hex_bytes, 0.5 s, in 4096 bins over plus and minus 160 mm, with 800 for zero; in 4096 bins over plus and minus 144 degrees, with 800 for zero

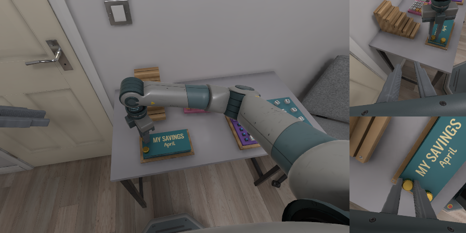R -123 610 356, 0 100 0, 57 0 -82, 25. L -403 413 307, 54 71 45, 64 0 -77, 30. Base. Head -10 53. Camera 658, 0 80 61, 100 0 0

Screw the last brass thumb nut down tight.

800800800800800781B88800800800800800800C49800800800800800
